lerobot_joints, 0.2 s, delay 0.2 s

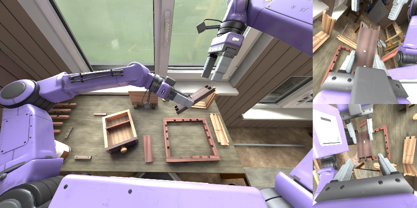R joints 138 32 56 76 98 148 -107, 441 -173 347, -49 21 -84, 87 3 -50, 74. L joints 102 38 87 113 -23 -41 -8, 391 -100 265, -18 -90 -39, -86 -4 50, 56. Torso joints 516. Base. Head 3 53. Camera 125 4 583, 61 3 -79, 6 -100 0
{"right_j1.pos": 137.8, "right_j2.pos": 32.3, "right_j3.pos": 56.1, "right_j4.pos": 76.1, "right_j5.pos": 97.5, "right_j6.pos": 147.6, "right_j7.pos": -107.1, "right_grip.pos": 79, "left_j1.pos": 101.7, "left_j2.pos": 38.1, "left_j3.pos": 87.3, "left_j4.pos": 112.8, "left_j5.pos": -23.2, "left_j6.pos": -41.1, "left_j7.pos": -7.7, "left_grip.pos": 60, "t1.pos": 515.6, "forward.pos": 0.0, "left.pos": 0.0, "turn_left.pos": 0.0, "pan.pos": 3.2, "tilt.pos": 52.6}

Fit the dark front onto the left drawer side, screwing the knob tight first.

{"right_j1.pos": 137.4, "right_j2.pos": 33.2, "right_j3.pos": 57.1, "right_j4.pos": 77.9, "right_j5.pos": 98.5, "right_j6.pos": 145.6, "right_j7.pos": -104.9, "right_grip.pos": 79, "left_j1.pos": 101.7, "left_j2.pos": 38.1, "left_j3.pos": 87.3, "left_j4.pos": 112.8, "left_j5.pos": -23.2, "left_j6.pos": -41.1, "left_j7.pos": -7.8, "left_grip.pos": 49, "t1.pos": 515.6, "forward.pos": 0.0, "left.pos": 0.0, "turn_left.pos": 0.0, "pan.pos": 3.2, "tilt.pos": 52.6}
